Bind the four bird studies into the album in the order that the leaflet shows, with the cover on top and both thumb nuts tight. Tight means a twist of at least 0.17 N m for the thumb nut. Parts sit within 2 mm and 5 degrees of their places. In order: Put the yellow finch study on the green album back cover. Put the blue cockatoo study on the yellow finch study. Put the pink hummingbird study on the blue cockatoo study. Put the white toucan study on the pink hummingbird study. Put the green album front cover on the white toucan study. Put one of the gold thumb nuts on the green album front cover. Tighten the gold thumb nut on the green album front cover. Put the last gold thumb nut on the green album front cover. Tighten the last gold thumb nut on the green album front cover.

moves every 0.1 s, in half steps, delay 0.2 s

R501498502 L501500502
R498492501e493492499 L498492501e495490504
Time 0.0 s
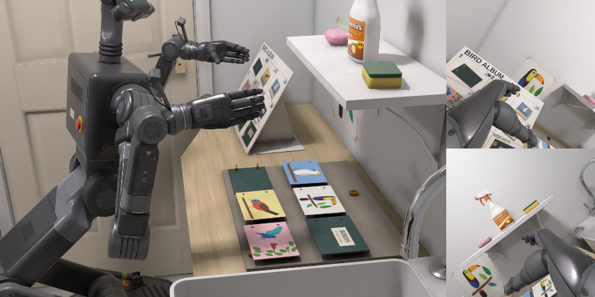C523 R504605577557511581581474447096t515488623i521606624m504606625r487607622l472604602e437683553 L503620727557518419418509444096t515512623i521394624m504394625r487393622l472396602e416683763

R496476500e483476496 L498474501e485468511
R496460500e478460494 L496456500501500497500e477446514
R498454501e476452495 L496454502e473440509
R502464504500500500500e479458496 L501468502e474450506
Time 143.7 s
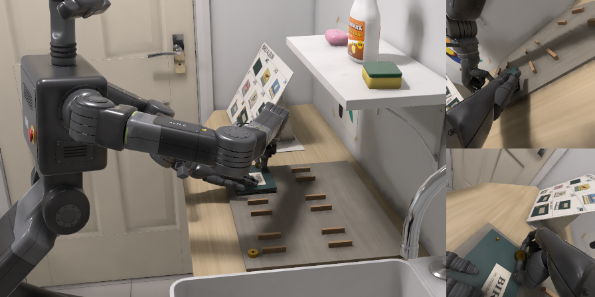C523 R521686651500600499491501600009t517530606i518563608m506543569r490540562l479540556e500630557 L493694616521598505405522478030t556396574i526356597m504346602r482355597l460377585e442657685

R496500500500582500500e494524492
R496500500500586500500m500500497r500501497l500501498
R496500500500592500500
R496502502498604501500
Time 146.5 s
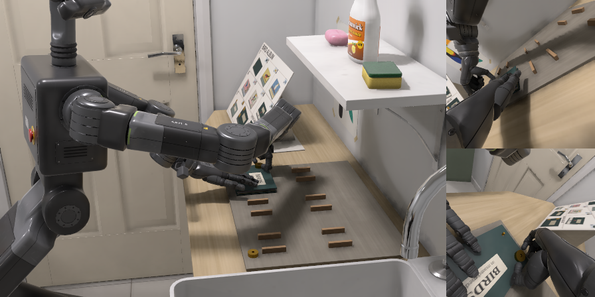C523 R521685651500600499445500583018t517524607i517570608m506543574r490541565l478539558e501631564 L493694616521598505405522478030t556396574i526356597m504347602r482355597l460377585e442657685

R496500502500408500500
R496500502497448499500e489484567
hold
R499498498
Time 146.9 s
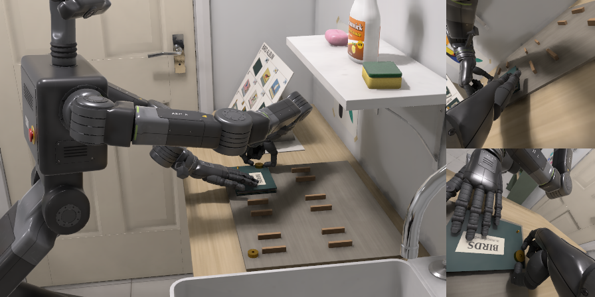C523 R520686652499600501404499528017t517524607i517570608m506543574r490540566l479540559e499631587 L493694616522598505405522478030t556396574i526356597m505347602r482355597l460377585e442657685

Lm501525520
Rt500502500i500498500
Rt501505500i501495500
R500500500
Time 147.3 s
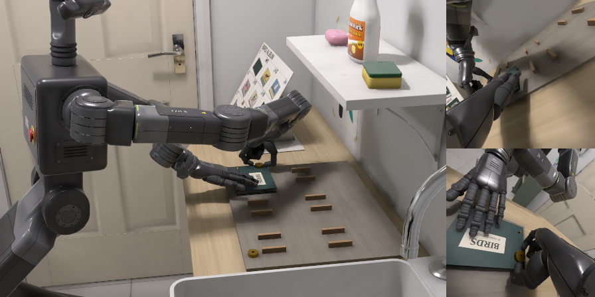C523 R520686651500600500403500526017t517524607i517570608m506543574r490540566l479540559e499629590 L493694616522598505405522478030t556396574i526356597m504347602r482355597l460377585e442657685

Ri500495500
Rt499497500i500495500
R500498500500506500500t500504498i501494497m500500499r500500499
R500498500500516500500t501513494i503487492m500500497r500500497l500500498
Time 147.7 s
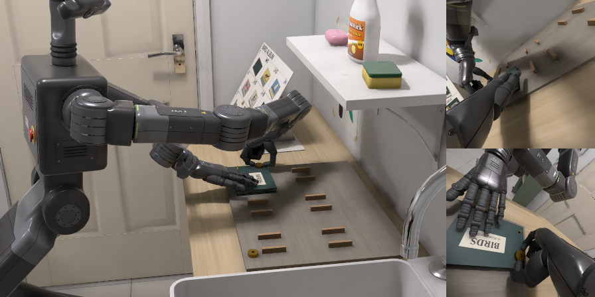C523 R520686651500600500403500526011t517528607i518565608m506543574r490540566l479540559e499629590 L493694616522598505405522478030t556396574i526356597m505347602r482355597l460377585e442657685

R502500499500524500500t502522490i504481487
R499498498500526500500i504480488m500500497r500500497l500500497
R499498498500528500500t504522489i504478487m500500497r500500497
R500498500502530499500m500500497r500500497l501501498
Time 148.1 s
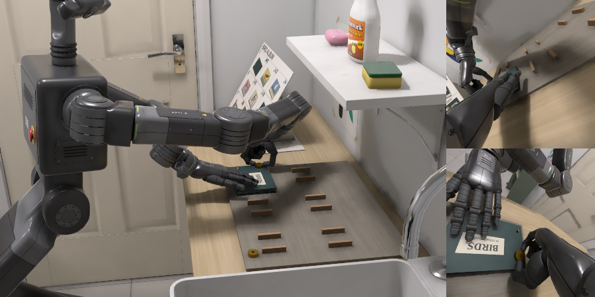C523 R520686652500600500406500534010t516529606i519563608m506544571r490540564l479540558e499630587 L493694616522598505405522478030t556396574i526356597m505347602r482355597l460377585e442657685

R501500502502530499500m500500497r500500497l501501498
R500500500501530502500t506522488m500500497r500500497l500501498 Lm501525520
R500500500501530502500
R500500500500530500500t507522488m500500497r500501497l500500498e503498466
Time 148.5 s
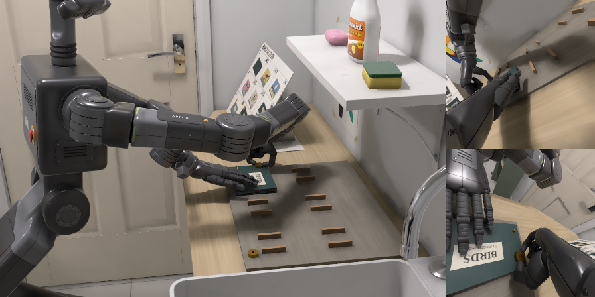C523 R520686651501600500416500554009t514529607i518563608m506544568r490540560l479541555e500631580 L493694616522598505405522478030t556396574i526356597m504347602r482355597l460377585e442657685

R500500500500524500500
R500500500500516500500m500501498l500501498
R498500501500512500500
R498500501500510500500m500501499r499501499
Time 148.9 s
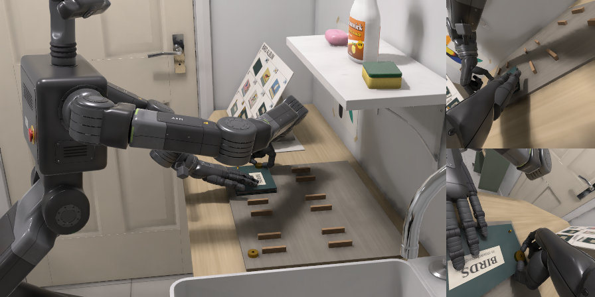C523 R521686651500600500427500568008t514530607i518563608m506544564r490541557l479541552e501631574 L493694616522598505405522478030t556396574i526356597m504347602r482355597l460377585e442657685

R498500501501510502500
R498500501501510502500
R498500501500514500500t508522487r500502499l500500499
R498500501500518500500
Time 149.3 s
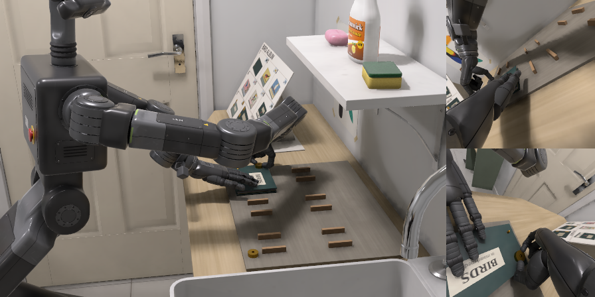C523 R521686651500600500432500573009t514530607i518563608m506545563r490542556l478542551e501631571 L493694616522598505405522478030t556396574i526356597m504347602r482355597l460377585e442657685

R498500501500514500500
hold
hold
R498500501500508500500 Lm501524520
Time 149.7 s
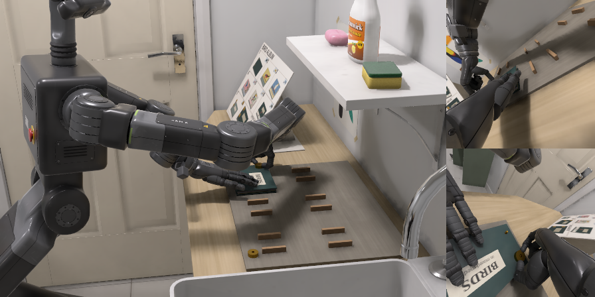C523 R521686651500600500439500579009t514530607i518563608m506545563r490543556l478542551e501632568 L493694616522598505405522478030t556396574i526356597m504347602r482355597l460377585e442657685

R498500501500516500500
R498500501500522500500
R498500501500524500500
R498500501500526500500
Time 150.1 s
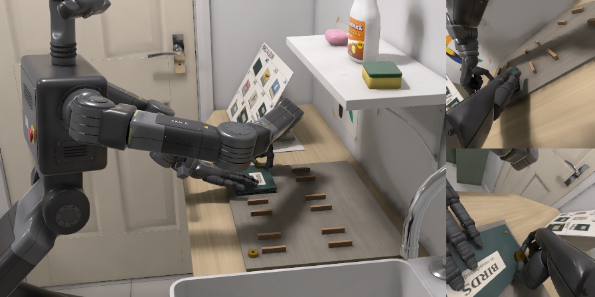C523 R521686651500600500443500582009t514530607i518563608m506545563r490543556l478542551e501632567 L493694616522598505405522478030t556396574i526356597m504347602r482355597l460377585e442657685

R498500501500528500500e500492474
R498500501500528500500 Lm501525520
R498500501500526500500
R498500501500526500500
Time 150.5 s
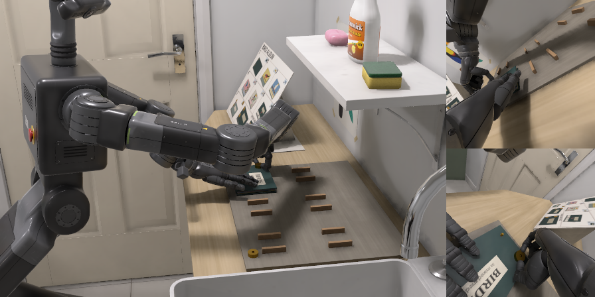C523 R521686651500600500460500591009t514530607i518563608m506545563r490543556l478542551e500631562 L493694616522598505405522478030t556396574i526356597m504346602r482355597l460377585e442657685

R498500501500526500500
R498500501500528500500t510522487
R498500501500526500500
R498500501500520500500
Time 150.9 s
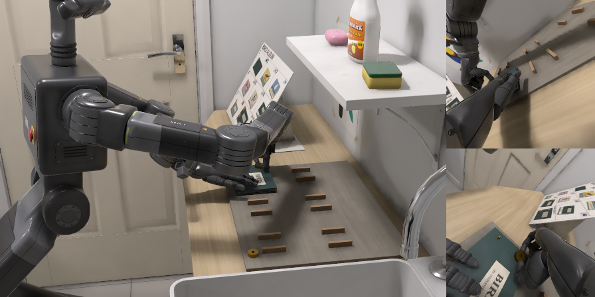C523 R521686651500600500476500597009t513530607i518563608m506545563r490543556l478542551e500630558 L493694616522598505405522478030t556396574i526356597m504347602r482355597l460377585e442657685

R498500501500512500500
R498500501500508500500
R498500501500508500500 Lm502524520
R498500501500508500500
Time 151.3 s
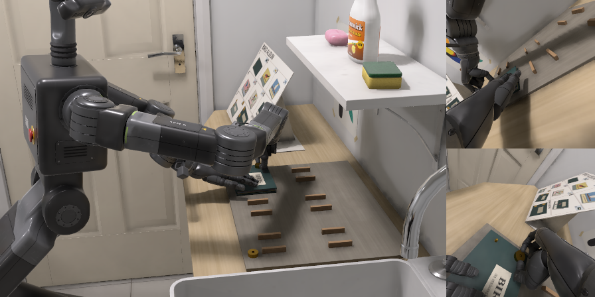C523 R521686651500600500487500599009t514530607i518563608m506545563r490543556l478542551e500629556 L493694616522598505405522478030t556396574i526356597m504347602r482355597l460377585e442657685

R496500502502506499500
hold
R499500503500504500500
hold
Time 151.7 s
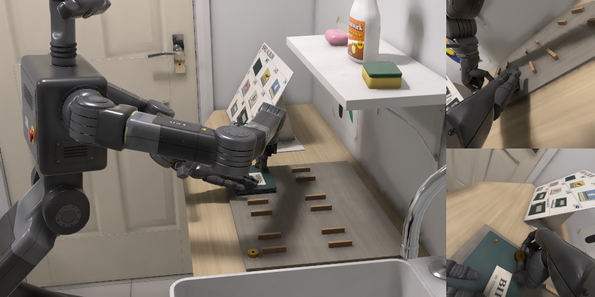C523 R521686651500600500491500600009t514530607i518563608m506545563r490543556l478542551e500629555 L493694616522598505405522478030t556396574i526356597m504346602r482355597l460377585e442657685

Rt510522486i504479487
hold
Rt506512494i502489494 Lm502525520
R496500502t499500500i499500500
Rt499499500i499501500
Rt499498500i499502500
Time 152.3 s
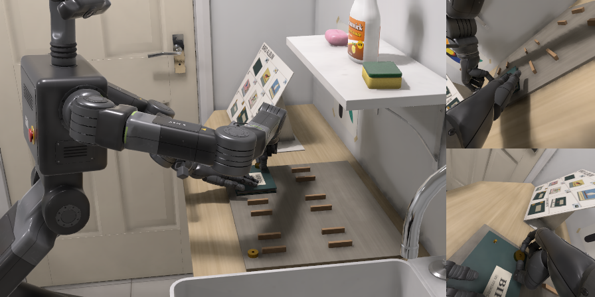C523 R521686651500600500492500600009t515530607i519563608m506545563r490543556l478542551e500629555 L493694616521598505405522478030t556396574i526356597m504346602r482355597l460377585e442657685

R499500503500500500500t500497500i500502500
Rt501496501i500503500
Rt502494500i500506499m500499504r500498504l500499503
Rt502495499i499504499m500499507
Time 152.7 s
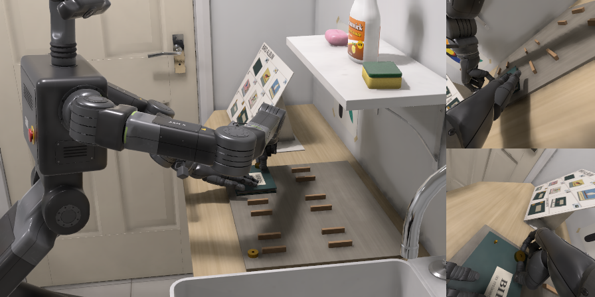C523 R521686651500600500492500600011t513528607i518565608m506545563r490543556l478542551e500629555 L493694616522598505405522478030t556396574i526356597m504347602r482355597l460377585e442657685

Rt502499499m500498508r500498507l501498506
Rt502501499m500500506r500500504l501499504
Rm500500504r500500504l500500503
Rt501501500r500500502l500500502
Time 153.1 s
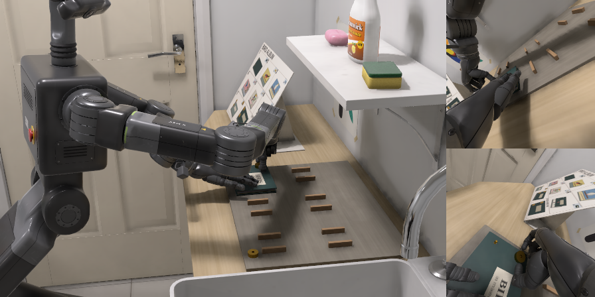C523 R521686651500600500492500600019t515522607i517570608m506543570r490541560l478540554e500629555 L493694616522598505405522478030t556396574i526356597m505347602r482355597l460377585e442657685

Rm500500502r500500502 Lm501524520
Rr500500502
Rl501500501
Rr500499501
Rr500499501
Rt500499500i500501500l500499501
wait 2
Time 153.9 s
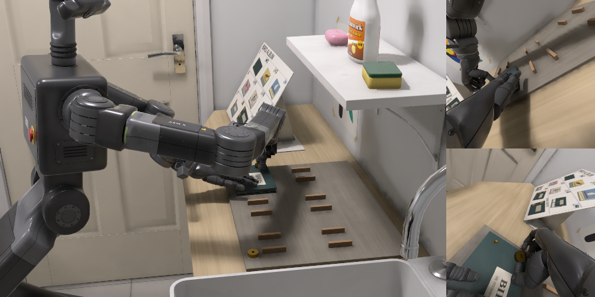C523 R521686651500600500492500600017t517524606i517570608m506543574r490541565l479540559e500629555 L493694616521598505405522478030t556396574i526356597m504346602r482355597l460377585e442657685

R500496500
R500492500
R499482498 Lm501525520
R499472492
R497464473500502500500e499476470
R495464450500504500500e492474449
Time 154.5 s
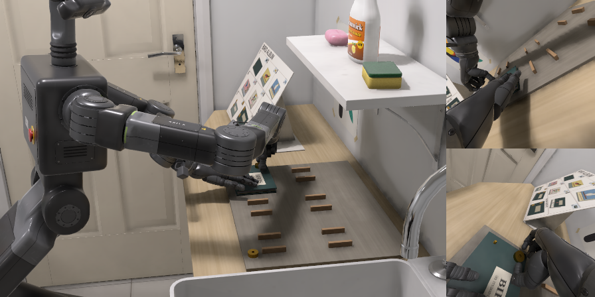C523 R521684651500600500492500600019t517523606i517571608m506543574r490540566l478539559e500629554 L493694616521598505405522478030t556396574i526356597m504346602r482355597l460377585e442657685

R491472421500506500500e481478421
R490482398498508501500
R489492385498510501500
R490496381498512501500
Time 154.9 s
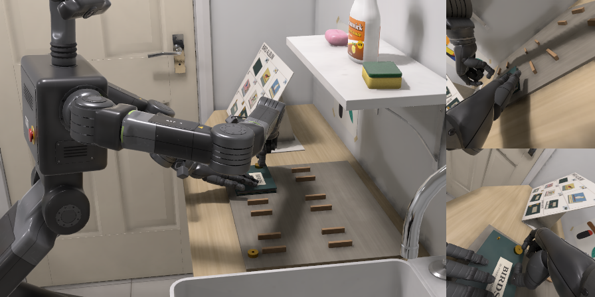C523 R520678641500600501494499600019t517523606i517571608m506543574r490540566l478539559e498624544 L493694616522598505405522478030t556396574i526356597m504347602r482355597l460377585e442657685

R489498379500512500500
R490498381500512500500
R489500379499510503500 Lm501524520
R490500381499510503500
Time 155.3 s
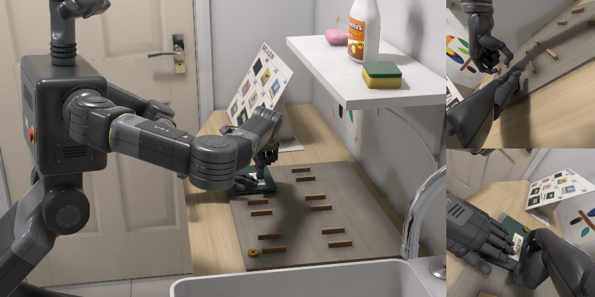C523 R518677620501600500501500600019t517523606i517571608m506543574r490540566l478539559e488622523 L493694616522598505405522478030t556396574i526356597m504347602r482355597l460377585e442657686

R490500381498510501500
R489500379498510501500
R491498378500510500500
R492498380500510500500
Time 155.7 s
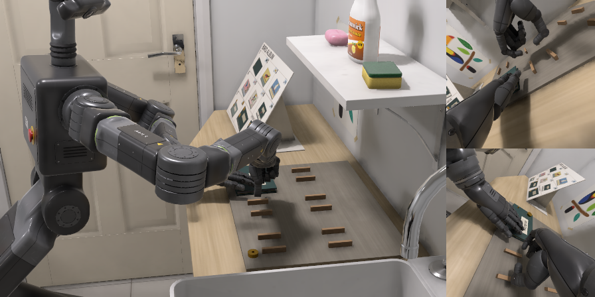C523 R516677592500600500510500600019t517523606i517571608m506543574r490540566l478539559e472619506 L493694616521598505405522478030t556396574i526356597m504346602r482355597l460377585e442657686

R492500380498510501500
R490502381499510503500e425476466
R490504383499510503500e428484471 Lm502525521
R494506390500510500500
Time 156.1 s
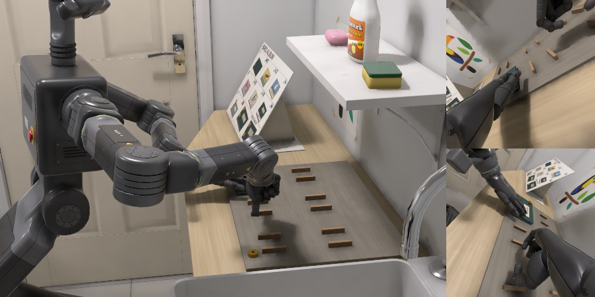C523 R514677568501600500517500599019t517523606i517571608m506543574r490540566l478539559e455613495 L493694616521598505405522478030t556396574i526356597m504346602r482355597l460377585e442657686

R495516409500508500500
R495524431498506501500
R497524460498504501500
R499520483
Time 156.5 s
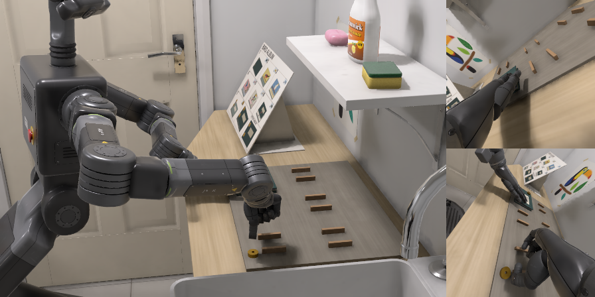C523 R512678548501600501523499597019t517523606i517571608m506543574r490540566l478539559e442610491 L492694616521598505405522478030t556396574i526356597m504346602r482355597l460377585e442657686

R501514497
R503508501
hold
hold
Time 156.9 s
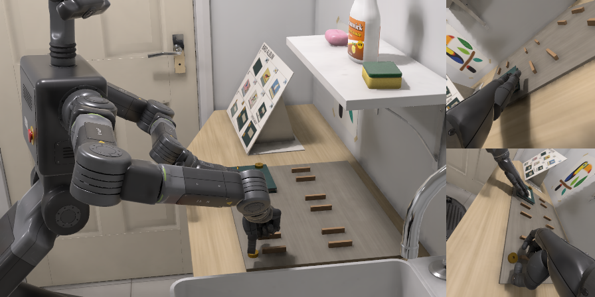C523 R511683540500600500525499597019t517523606i517571608m506543574r490540566l478539559e440609490 L492694616521598505405522478030t556396574i526356597m505346602r482355597l460377585e442657686

Lm501526520
hold
hold
Lm501525520
hold
R502498504
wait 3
R502504504
R500508504
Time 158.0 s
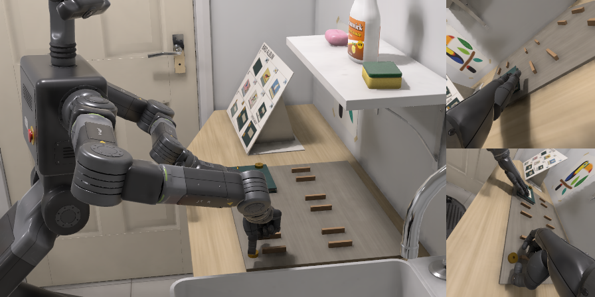C523 R511683540500600500525500597019t517523606i517571608m506543574r490540566l478539559e441610490 L493694616521598505405522478030t556396574i526356597m504347602r482355597l460377585e442657686

R498518505498502501500
R498526505
R500528504 Lm501525521
R502524504
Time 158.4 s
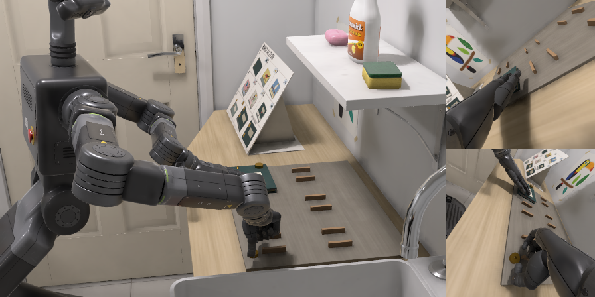C523 R511686540500600500526500597019t517523606i517571608m506543574r490540566l478539559e441610490 L493694616521598505405522478030t556396574i526356597m504347602r482355597l460377585e442657686

R501516502 Lm501525521
R501508502
hold
hold
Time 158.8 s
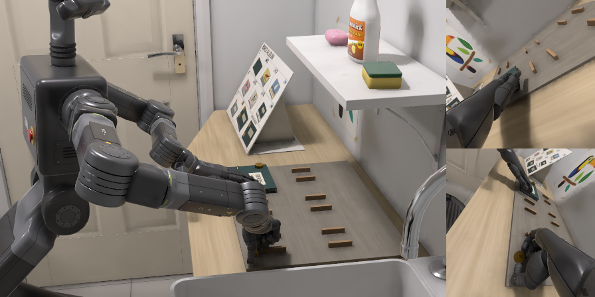C523 R511690541500600500526500597019t517523606i517571608m506543574r490540566l478539559e443610491 L492694616521598505405522478030t556396574i526356597m504346602r482355597l460377585e442657686

Rt500503500i500497500
Rt501505500i501495500
hold
Ri501495500
Rt500502500i500495501
Ri500495500
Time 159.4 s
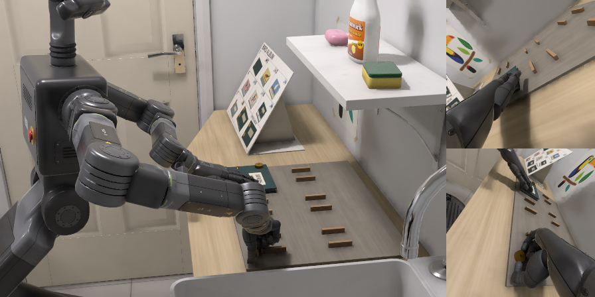C523 R511690541500600500526500597013t517527607i518566607m506543574r490540566l478539559e443610491 L492694616521598505405522478030t556396574i526356597m504346602r482355597l460377585e442657686

Rt500500499i500499499 Lm501526520
Rt500504497i501496497m500500497r500500497l500501498
Rt501509495i502492495l501500497
Rm500500497r500500497l501501497
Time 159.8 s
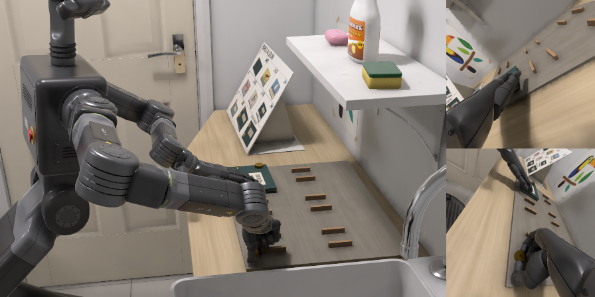C523 R511690541500600500526500597011t517528607i518563608m506543574r490540566l478539559e443610491 L492694616521598505405522478030t556396574i526356597m505346602r482355597l460377585e442657686

Rt501510497i502489496m500500497r500500497l501501497
Rt500510497m500500497r500500497
Rm500500497r500500497l500500498
Ri501489495m500500497r500500497l500500498
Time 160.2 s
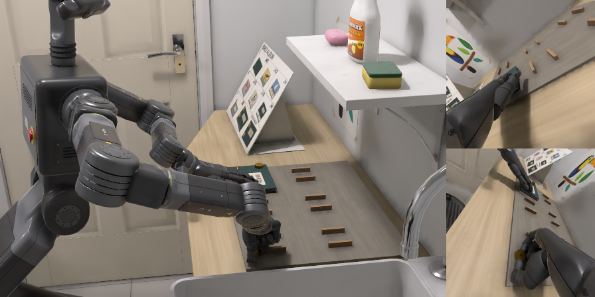C523 R511690541500600500526500597009t519529606i518563607m506543571r490540563l479540556e443610491 L493694616521598505405522478030t556396574i526356597m504347602r482355597l460377585e442657686

hold
Rm500500497r500501497l500501498 Lm501525520
hold
Rm500500497l500501498
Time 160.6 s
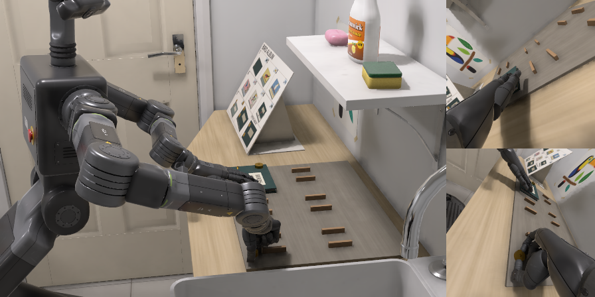C523 R511690541500600500526500597009t518529607i518563608m506543567r490540559l479540553e443610491 L493694616521598505405522478030t556396574i526356597m504347602r482355597l460377585e442657686

R501496502
R501486502i502489494m500501498r499501499l500501499 Lm501524520
R502476504
R502468504
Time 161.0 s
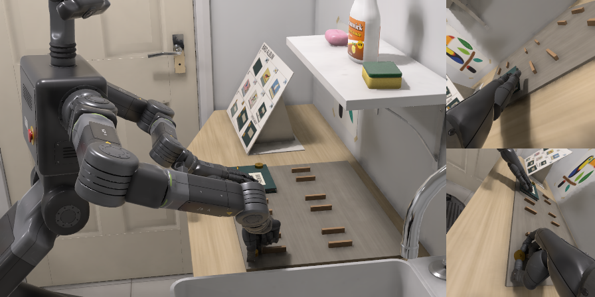C523 R511690541500600500526500597009t518529607i518563608m506544564r490541557l478541551e443610491 L493694616521598505405522478030t556396574i526356597m504347602r482355597l460377585e442657686

R502462506t499510495m500501500r500502499
R502460514501496502500
R501460528501492502500
R499466555500484500500
